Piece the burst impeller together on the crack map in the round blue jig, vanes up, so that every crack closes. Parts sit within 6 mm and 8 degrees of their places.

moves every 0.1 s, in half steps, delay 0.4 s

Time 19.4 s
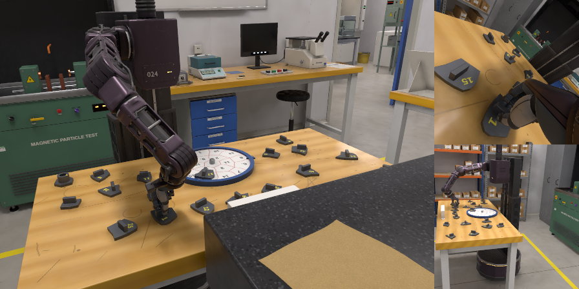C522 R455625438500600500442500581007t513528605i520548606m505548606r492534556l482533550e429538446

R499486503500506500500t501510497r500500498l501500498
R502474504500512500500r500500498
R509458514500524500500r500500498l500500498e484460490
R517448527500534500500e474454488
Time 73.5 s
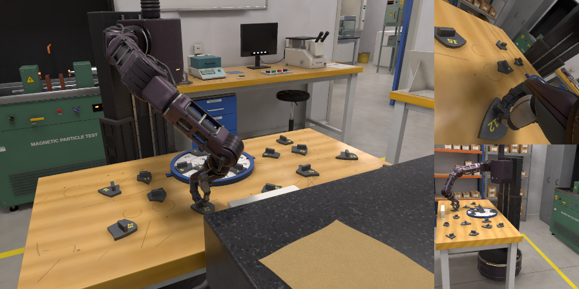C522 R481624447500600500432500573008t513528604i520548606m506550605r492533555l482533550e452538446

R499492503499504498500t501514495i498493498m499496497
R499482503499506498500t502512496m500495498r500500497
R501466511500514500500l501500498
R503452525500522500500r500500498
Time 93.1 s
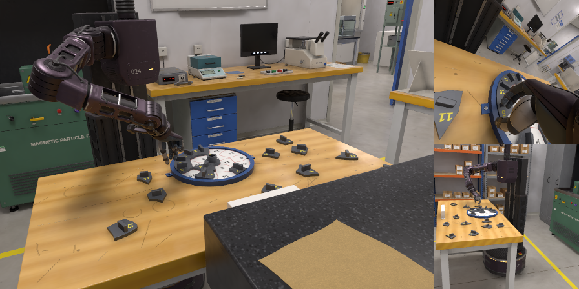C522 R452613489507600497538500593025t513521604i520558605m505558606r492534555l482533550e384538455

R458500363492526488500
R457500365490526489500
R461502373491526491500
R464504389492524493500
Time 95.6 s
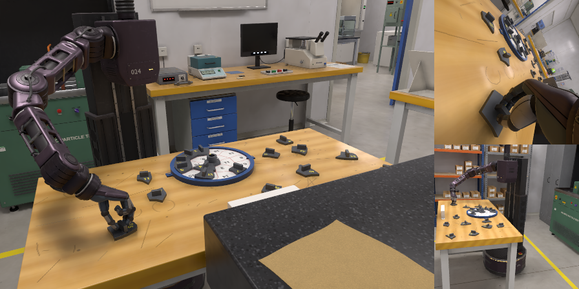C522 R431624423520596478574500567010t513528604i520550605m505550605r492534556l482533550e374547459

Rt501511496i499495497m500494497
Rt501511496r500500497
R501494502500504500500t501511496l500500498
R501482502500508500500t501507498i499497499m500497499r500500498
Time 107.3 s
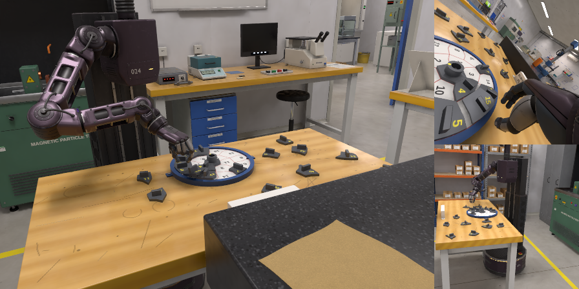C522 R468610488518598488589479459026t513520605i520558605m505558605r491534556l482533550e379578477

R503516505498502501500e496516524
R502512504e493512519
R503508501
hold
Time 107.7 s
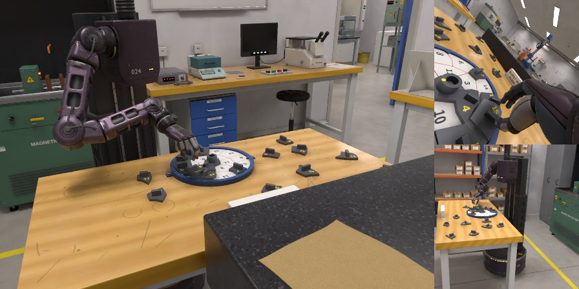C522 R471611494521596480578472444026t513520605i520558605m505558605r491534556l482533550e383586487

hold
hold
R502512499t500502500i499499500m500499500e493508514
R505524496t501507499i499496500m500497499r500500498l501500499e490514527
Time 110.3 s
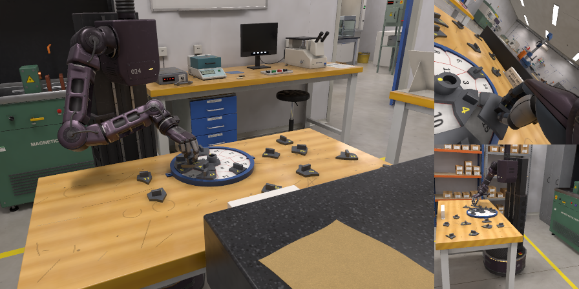C522 R473610491519596481578473444006t513530604i520548605m505548605r492534550l482533545e383589492

R539504409515486517500e543452449
R531514428511488515500t502512496r500501499l500501499
R521526451507492510500
R513536470504494505500
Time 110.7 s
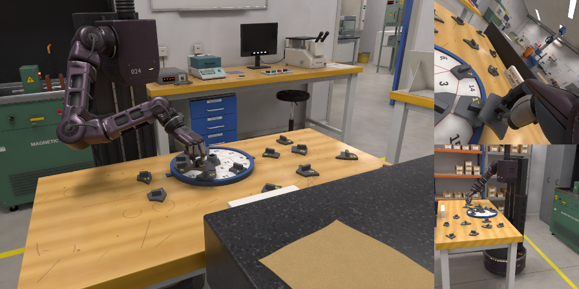C522 R480609474509599491585487449006t513530604i520548605m505548605r492535548l482534544e391579478

R505544487
R503544497
R501542502498500501500
R499530503
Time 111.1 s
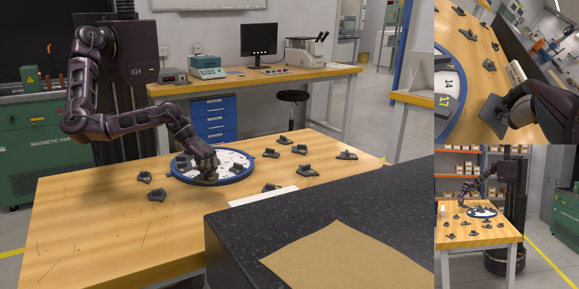C522 R485611461501600498589498455006t513530604i520548605m505548605r492535548l482535543e396575474

hold
hold
hold
R501506502503500497500
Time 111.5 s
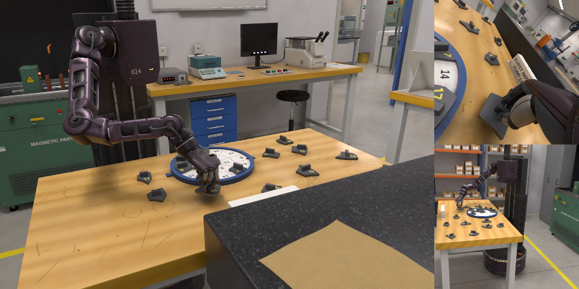C522 R486621459500600499590499456006t513530604i521548605m505548605r492536547l482535543e398577476

R501514502506500493500
R498516501
R499512503t501509497i498495498m500496498
R501506502t500503499i499498499m500499499
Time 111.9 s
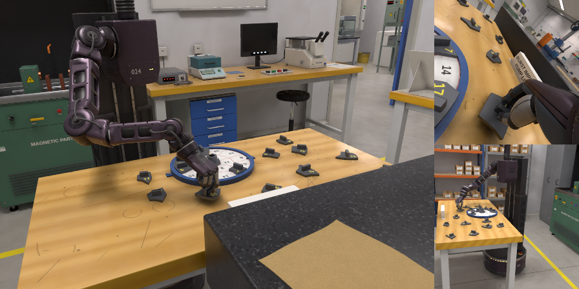C522 R486622459501600499590499456006t513530604i521548605m505548605r492536547l482535543e397577476

Rt500499500i500501500m500501500
Rt500497500i501503500m500503500
Rt500495500i501505500m500505500
Rt500496500
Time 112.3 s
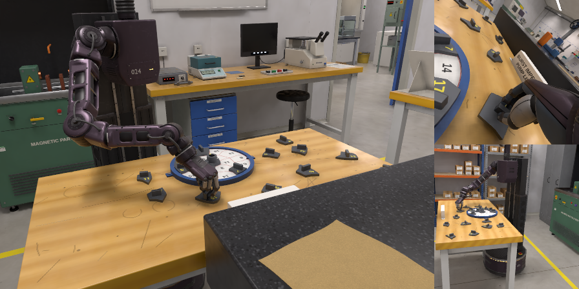C522 R486625459503600502590498456006t513529604i520548605m505548605r492536547l482535543e397578477

hold
Rt500497500
hold
hold
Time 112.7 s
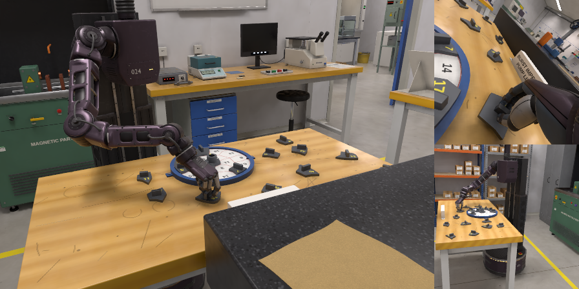C522 R486625459503600501590498456013t513526604i521552605m505552605r492536547l482535543e397578477

hold
R499484503
R500466504t501499501
R499454518498496501500t500501501i499501500r500499502l500499502
R498450538497492503500t500498500i499505500m500504500r500499503l500498505
R495450566492484506500l500499504
R496452590488478508500r500499505
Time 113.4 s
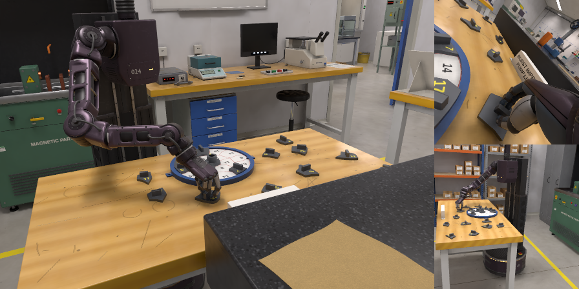C522 R486623460503600501590498456018t512523604i521553605m505554605r492536547l482535543e396577476

R494470602487474506500l500500501
R494486602487476506500t500499500r500500504l500500501
R494500582491480504500l501500503
R497504556494486505500
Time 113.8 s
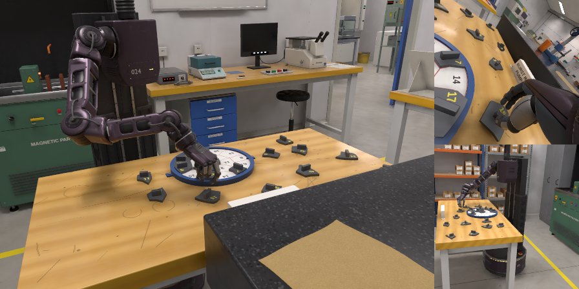C522 R485615466502600499592498461022t513522604i520557605m505557605r492534550l482533547e396576475

R499508531497490503500
R500512515
R499514507500498500500
R500512504
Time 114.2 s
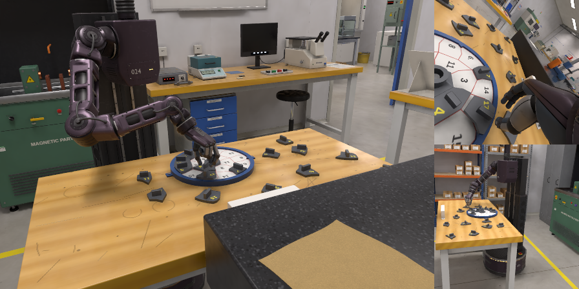C522 R484611485499600490597499477025t512521604i520558605m505558605r492534555l482533549e398579478

R501508502
hold
hold
hold
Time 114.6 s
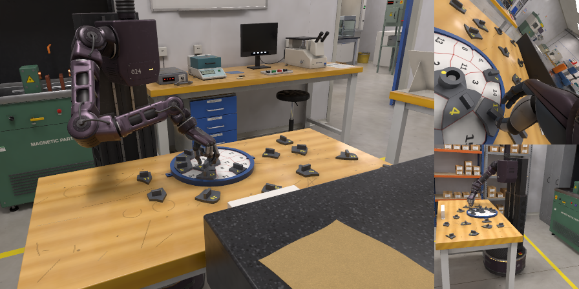C522 R484613488498599489598500480025t512521604i520558605m505558605r492534555l482533550e397580479

R501512502503500501500t500502500i500498500m500499500e497496497
R500524500504500500500t501507499i499496499m500497499r500500499l500500499
R499530498t500504500i500494500m500495500r500500501l500499500
R497528499t500503500i500495500
R500518500t500502501i500496501m500496501
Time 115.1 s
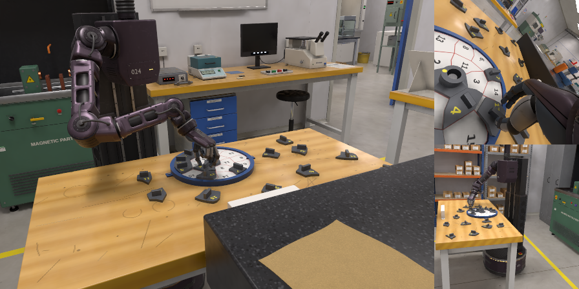C522 R484614488498599489598500480025t512521604i520558605m505558605r492534555l482533550e397580479

R501512502i500495500m500495500
Rt500503500i500494500m500495500
Rt500505500i500493500m500495500
Rt500505500i500493500m500495500
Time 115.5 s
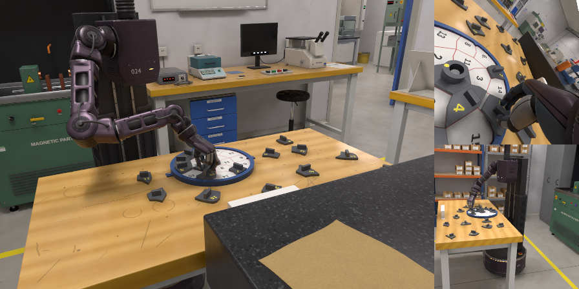C522 R483620487498600491598501480015t513525604i520552605m505553605r492534556l482532550e396581480

Rt500501500i500497499m500499500
Rt500506498i499496498m500498498r500500499
Rt501511496i498495497m500496497r500500497l500500498
Rt501514495i498493497m500495497l501500498
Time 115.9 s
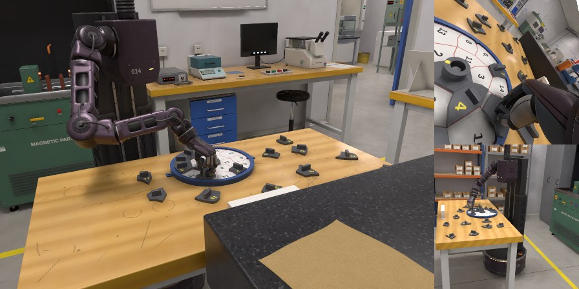C522 R484621487498600491598500480008t513527605i520548606m505548606r492534556l482532550e396581480

R500496500l501500498
R501486502m499494498r499500498l501500498
R505472502500498504500r499500498l500500498
R515458504503496512500i498492497r500500498l500500498e538474478
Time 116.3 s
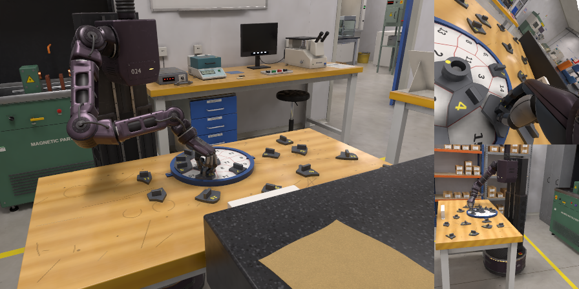C522 R484621487498600491598500480006t513529605i520546606m506547605r492534554l482532549e396581480

R518456505505494515500e546466472
R514468507503496512500t502513496r500500498l500500498e535468475
R506486504501498506500e517478483
R502498504e506484489
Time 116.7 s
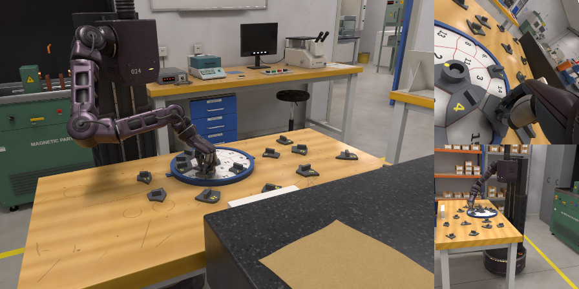C522 R484616488495600492598504481005t513529604i520546606m505547605r492534551l483532546e399579478

R501504502m500494497r500501498l500501499e501492493
Re500496496
hold
hold
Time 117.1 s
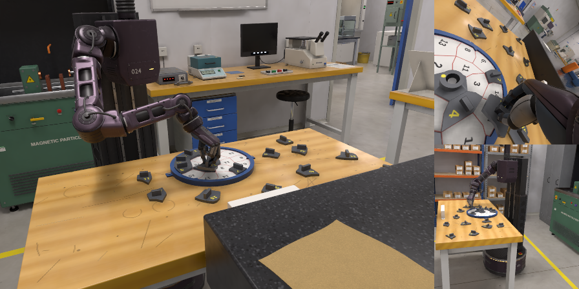C522 R486613488489599493598509483005t513529604i520546606m505547605r492534550l482532545e404574474

hold
R502512504r500501499l500501499
R502522504501498497500
R502526504
R499522503
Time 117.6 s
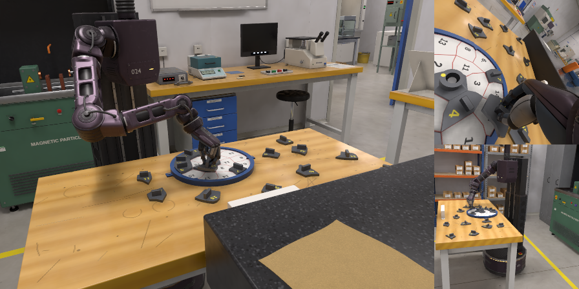C522 R486613488489599493598509483005t513529605i520546606m506547605r492535548l482533544e404573474

R499518503
R501514502
R503506505
hold
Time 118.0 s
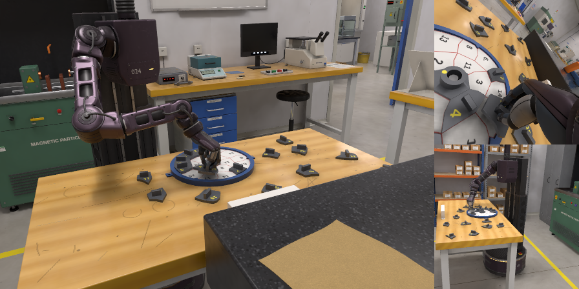C522 R486618488490599494598508484005t513529605i520546606m506547605r492536547l482534543e403575475

R500500504502500495500
R498502501505500491500
R496504500508500488500
R496506500508500485500
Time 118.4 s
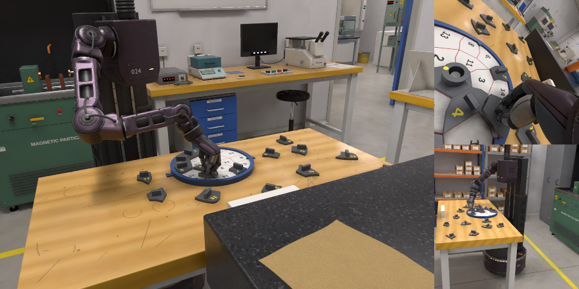C522 R486620489490599494598508484005t513529605i520546606m506547605r492536547l482534543e403576476

R495508498507500486500
R497510497505500491500t501510497i499495498m499496498l500501500
Rt500503499i500498499m500498499l500501500
Rt500499500i500501500m500501500l500499500
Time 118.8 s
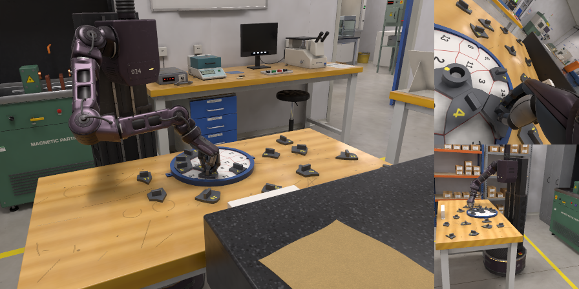C522 R486621489498600498599502485005t513529605i520546606m506547605r492536547l482534543e398577476

Rt500497500i500503500m500503500l500499500
R499500503t500495500i500505500m500505500
Rt500495500i500507500m500506500r500500501l500500502
Rt500497500r500498505l501499503
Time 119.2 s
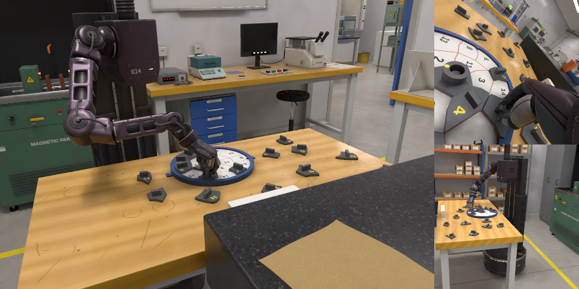C522 R486622488502600500599498485007t513527605i520547606m506547605r492536547l482535543e396577476

Ri500503500r500499504l501499505
hold
Rr500500502
Rl500500501
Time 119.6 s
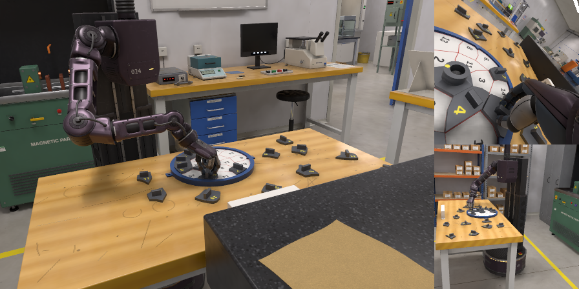C522 R485622488502600500599498485018t512523605i520554606m506554605r492535549l482534544e396577476

Rr500500502l500500501
Rt500501500l500500501
Rr500500502l500500501
R501492502l500500501
R501476502
R501460493499504498500t500501500
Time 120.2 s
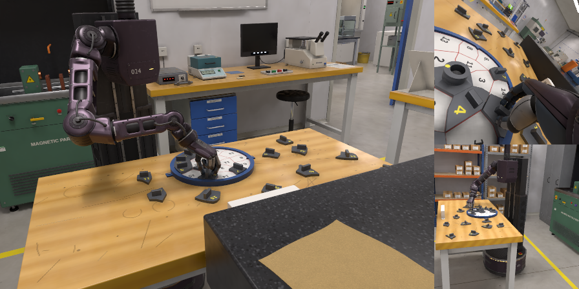C522 R485622488502600500599498485019t513523605i520554606m506554605r492534554l482533549e396577476

R501452478500508500500
R502460453500514500500t500497500i500504500m500504500
R502478424499520503500
R500494405499526503500
R500504401499528503500
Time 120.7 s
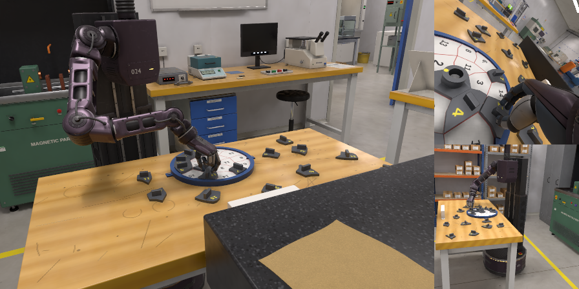C522 R485617487502600500599498483018t513524605i520554606m506554605r492534555l482533550e396576474

R502508413499524503500
R502512437499518503500
R500514462498512501500
R501516482500508500500
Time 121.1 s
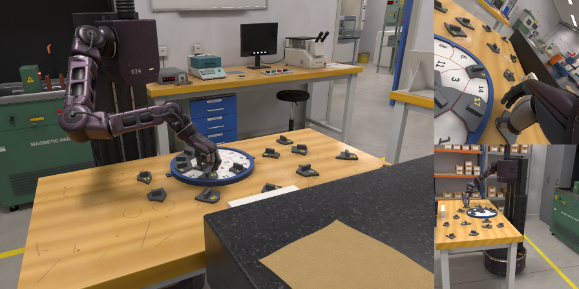C522 R485613472501600500595499470025t513521605i520558606m506558605r492534555l482533550e396572471

R499516494
R500512500
R501508502
hold
